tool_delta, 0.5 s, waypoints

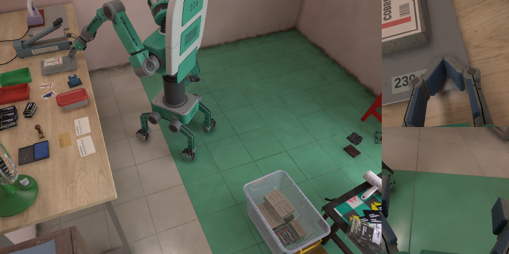R -155 1795 2193, -95 27 -16, -17 1 99, 116. L -824 1165 1735, -71 67 -22, -29 0 96, 0. Base. Camera 1960, 0 74 68, 100 0 0

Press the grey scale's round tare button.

R500500500500500500500 L495500504500500500501 B500500500
